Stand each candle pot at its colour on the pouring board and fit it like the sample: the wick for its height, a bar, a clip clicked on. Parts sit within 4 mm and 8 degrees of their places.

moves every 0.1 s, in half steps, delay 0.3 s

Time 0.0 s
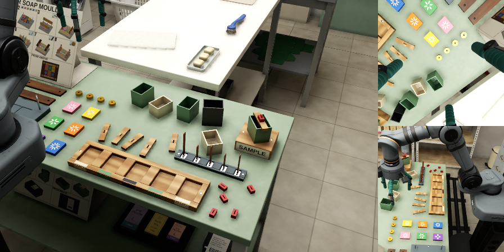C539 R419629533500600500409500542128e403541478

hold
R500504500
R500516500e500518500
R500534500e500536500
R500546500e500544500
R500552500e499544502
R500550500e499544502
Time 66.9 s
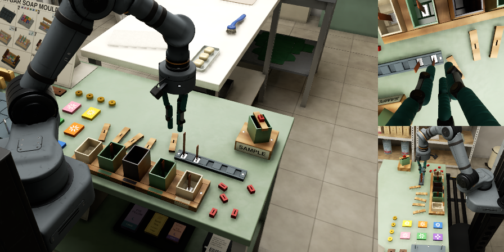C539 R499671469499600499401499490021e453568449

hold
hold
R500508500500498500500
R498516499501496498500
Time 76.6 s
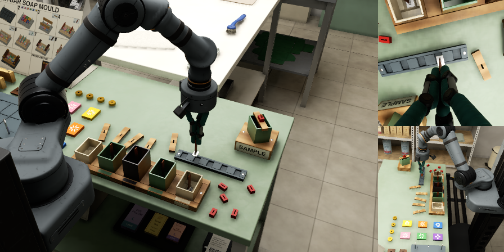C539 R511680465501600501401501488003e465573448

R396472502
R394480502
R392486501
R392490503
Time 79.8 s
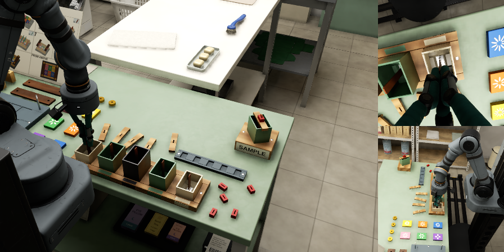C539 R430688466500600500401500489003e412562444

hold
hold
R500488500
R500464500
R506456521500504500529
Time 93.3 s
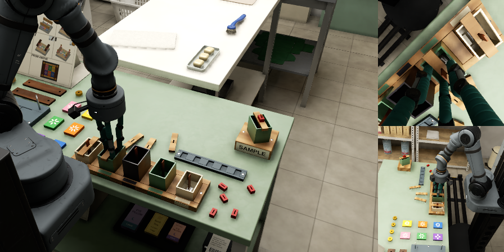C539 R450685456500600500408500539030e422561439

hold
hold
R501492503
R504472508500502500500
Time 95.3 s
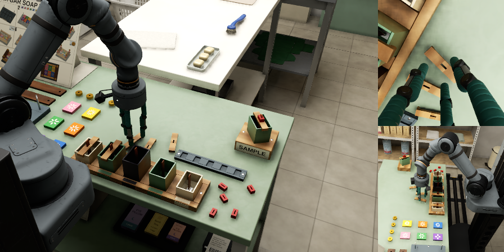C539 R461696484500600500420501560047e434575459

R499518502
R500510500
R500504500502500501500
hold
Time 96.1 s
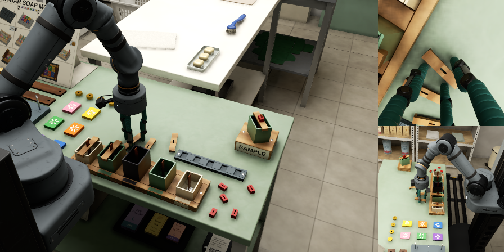C539 R461701484500600500420500560047e436578461

hold
hold
hold
hold
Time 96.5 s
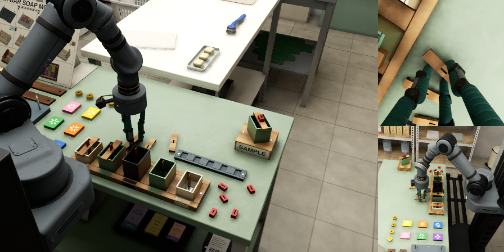C539 R461701484500600500420500560031e436578461

R500496500
R500476500
R501450498
R503422490500498500500
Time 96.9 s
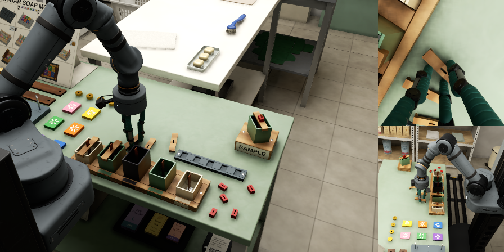C539 R461701484500600500420500560030e436578461

R504406482500496500500
R507402466497494501500
R513408447497490501500
R517428428497488501500
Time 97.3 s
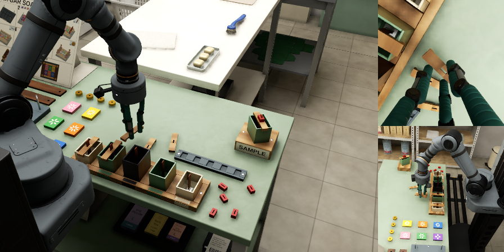C539 R462685482501600501419500559030e430568453

R520448412497484501500
R524470400497482501500
R524490399497482501500
R519510416496484501500
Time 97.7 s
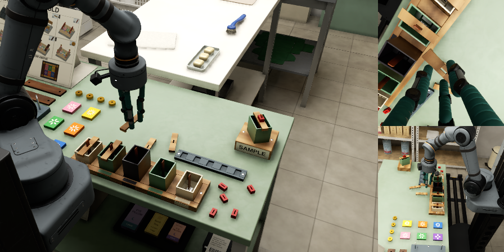C539 R465668467501600501414500551030e424559441

R513522439496488501500
R508522469
R504516489
hold
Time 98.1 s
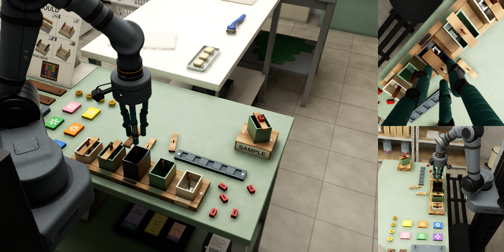C539 R469668450500600501409500541030e424557435

hold
hold
R500510500
R501520498502498501500e508510496
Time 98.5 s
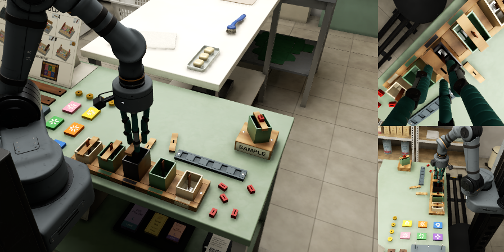C539 R470671447500600500408500540030e427558435

R501522498
R498520499
R499522502
R500522500
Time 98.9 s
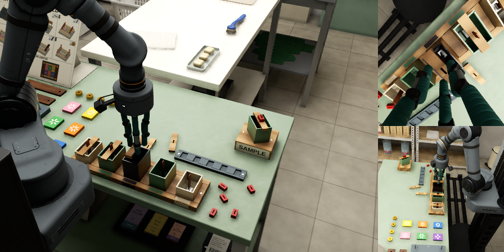C539 R470674447499600500408499539030e428559435

R500522500
R498520499
R500512500
hold
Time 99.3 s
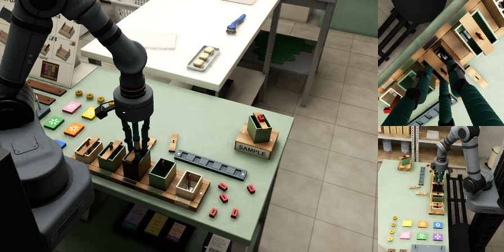C539 R470678447500600500408499539030e431561435

hold
R500502500
R500500500502500501512
hold
hold
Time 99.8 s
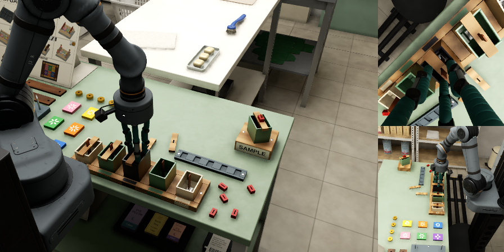C539 R469680447500600500408500539030e433562436

hold
R500496500
R500476500
R502452507500500500505
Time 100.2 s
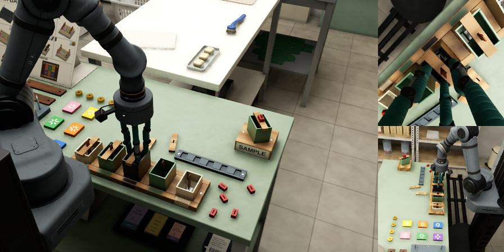C539 R469680447500600501408499539042e432561436

R507438532500498500500
R510442560
R515476585498496499500
R517516598500494500500
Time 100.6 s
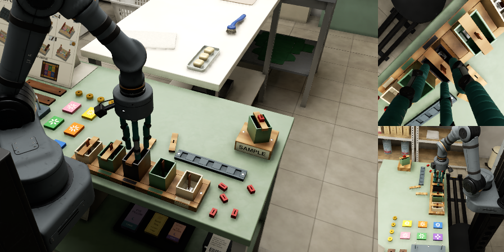C539 R470673449500600501408500539044e427559435

R515552591
R513574576502498501500
R509590551503496499500
R504598533
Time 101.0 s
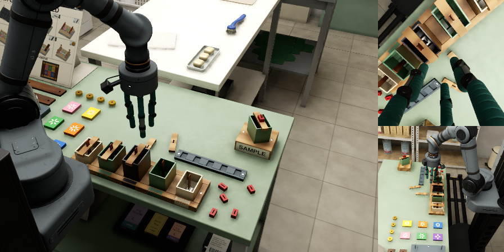C539 R473670467500600500407500536047e433563445

R501584517e531550529
R502560507e518536514
R500530500e509520505
hold
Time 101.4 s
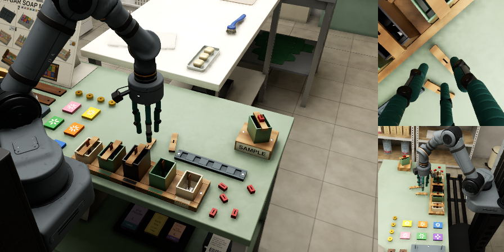C539 R475688476500600499406500535047e441571454

hold
R500500500500500500500
hold
R502502501
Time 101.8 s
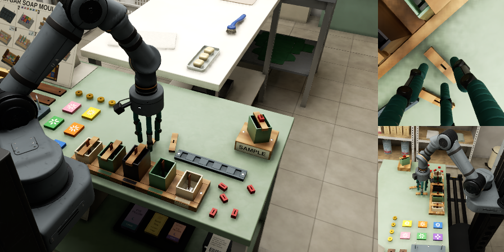C539 R475696477500600500406500535047e444576456

R500510500
R500518500
R500522500
R502518501
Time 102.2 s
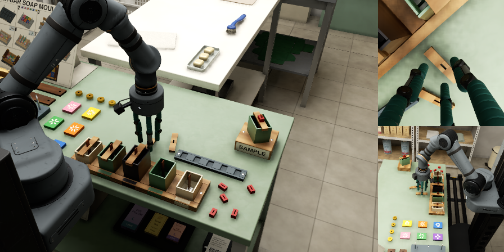C539 R475697477500600500406500535047e444577456

R500510500
hold
hold
R500500500500500500460
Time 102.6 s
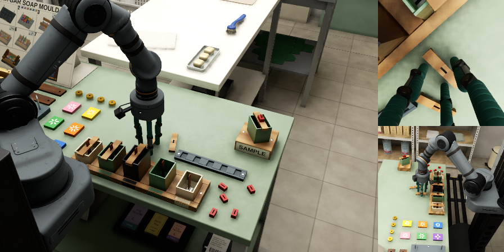C539 R475700477500600500406500535047e446579457

R500500500500500500460
R500500500500500500460
R500500500500500500460
hold
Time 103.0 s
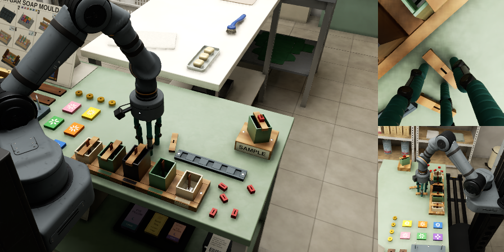C539 R475701477500600500406500535043e446579457

hold
hold
hold
R500496500
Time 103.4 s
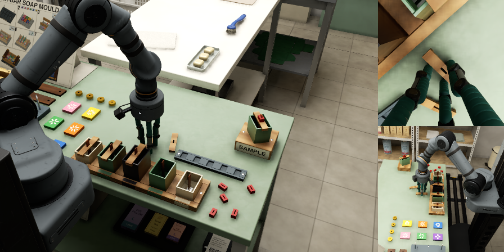C539 R475701477500600500406500535031e446579457

R500476500
R500448500
R502420494
R505404485
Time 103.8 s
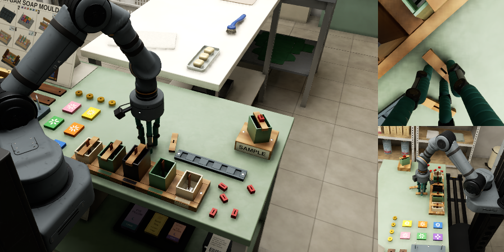C539 R475700477500600500406500535030e446579457

R512404468497502501500
R521418448
R529452423499504502500
R536486402499504502500
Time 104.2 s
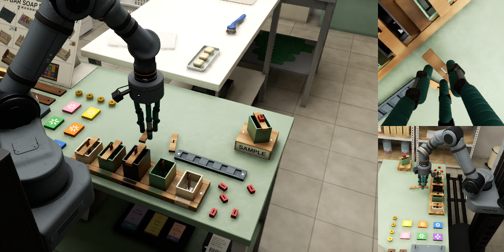C539 R476679474501600501406501535030e437566449

R540502395497504501500
R540504397497504501500
R533508412498504499500
R526510433498504499500
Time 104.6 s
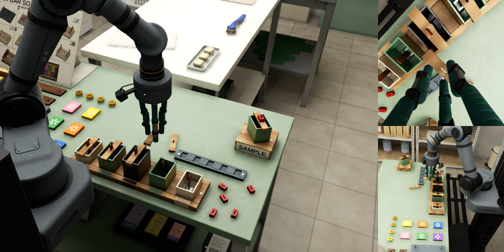C539 R482672457500600501407500537030e438562442

R512510462
R505510485
hold
R500502500
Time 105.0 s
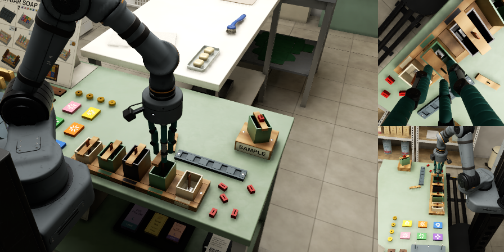C539 R489674439500600501408499540030e444562434

hold
hold
R500510500
R500518500
R501520498e507514498
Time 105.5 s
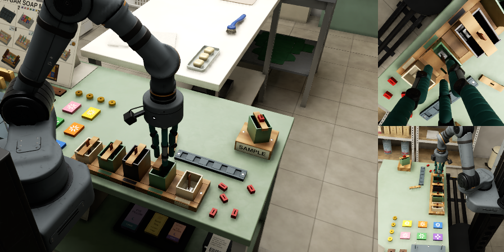C539 R489675439500600500408500540030e445562434

R500520500
R500522500
R502522501
R500522500
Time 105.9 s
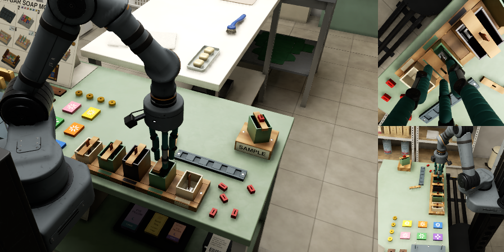C539 R489678439500600500408500540030e446564434

R500520500
R498512499
hold
hold
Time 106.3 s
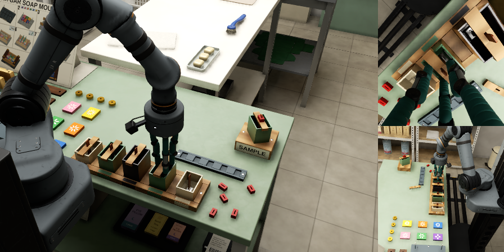C539 R489683439500600500408500540030e449566434

R500502500500500500512
hold
hold
hold
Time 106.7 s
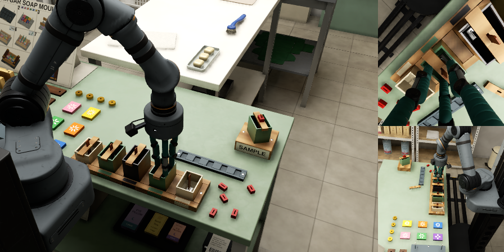C539 R489685439500600500408500540030e450567434

R500490500
R499466502
R502446520500496500505
R507438549500490500500
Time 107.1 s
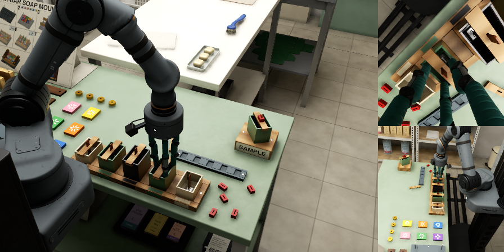C539 R489685439500600500408500540041e450567435

R511450577500486500500
R512478599499482502500
R514502607499480502500
R516516606502480501500
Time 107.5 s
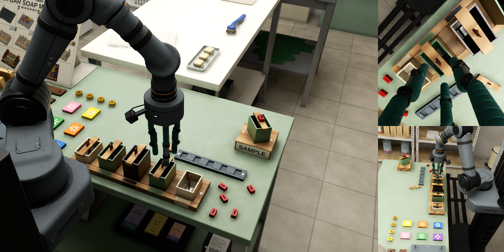C539 R490674444500600500407500537047e444563436

R515530602503482499500
R513544597503482499500
R510562585503484499500
R508580566503488499500e527558547
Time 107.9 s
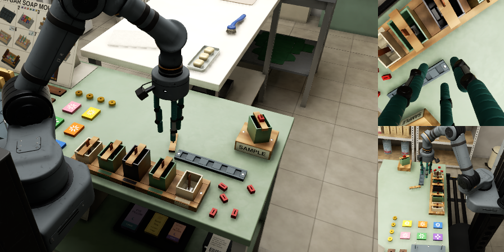C539 R493673466500600499403500523047e448567447

R505582542503492499500
R502568520
R502544507
R501518503
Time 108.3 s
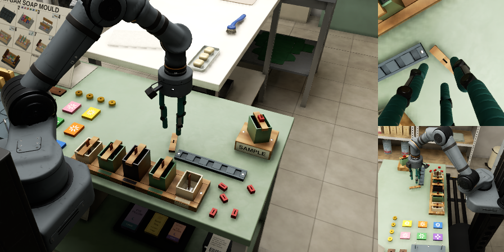C539 R495686484500600499401500512047e455577459

hold
hold
hold
R500510500
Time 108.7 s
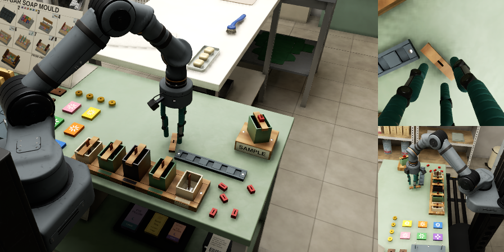C539 R496696487500600499401500510047e458584463

R500518500
R500520500
R502518501
hold
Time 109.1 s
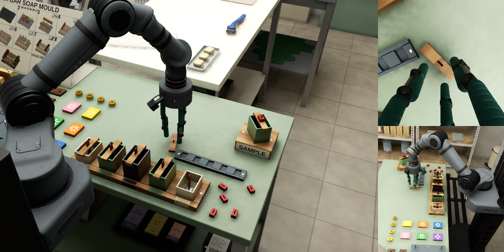C539 R496697487500600500401500510047e459585463

R500502500
hold
R500500500502500501460
R500500500502500501460
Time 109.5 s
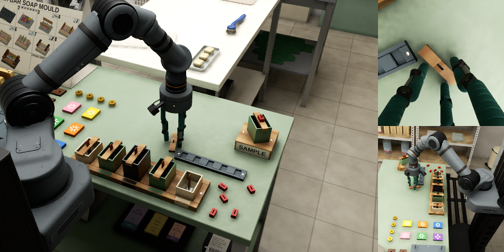C539 R496700487500600500401500510047e459586463

R500500500500500500460
R500500500500500500460
hold
hold
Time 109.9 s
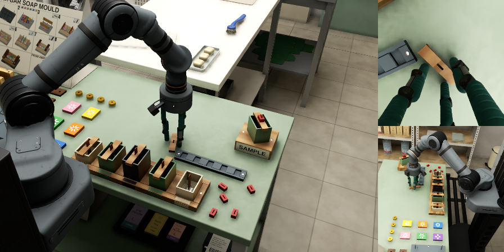C539 R496700487500600501401500510037e460586463

hold
hold
R500488500
R500466500
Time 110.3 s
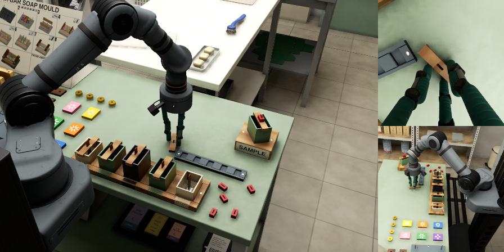C539 R496700487500600501401500510031e460586463

R501438490
R506416475497504501500
R511414453497508501500
R516426432499510502500
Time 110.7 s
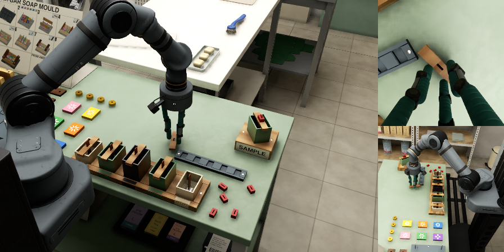C539 R496697487500600501401500510030e458584462

R521446414499514502500
R525468403499516502500
R526486399497516501500
R526496395497516501500
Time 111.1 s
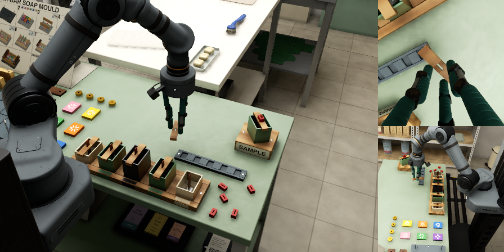C539 R498679477501600501401500515030e454573454

R526502393497518501500e515498454
R525506397498518499500
R522512406498516499500
R520518426498512499500
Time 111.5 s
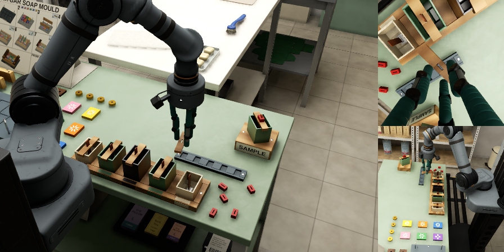C539 R504675455500600501404500527030e456568442

R513518454498506499500
R504514480
R499508497
R499504502
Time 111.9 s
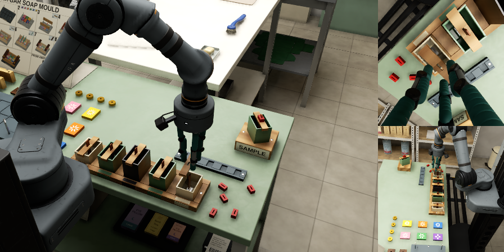C539 R508677435500600501408500538030e461569433

R502502501500502500500
hold
hold
R500508500
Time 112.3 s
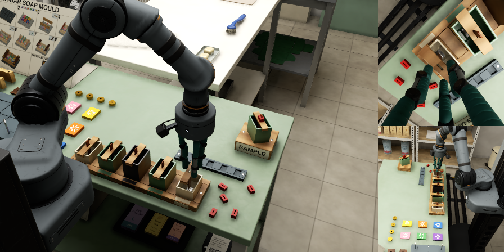C539 R509679433500600500408500539030e462569432

R500518500
R500522500500502500500
R500522500
R500522500
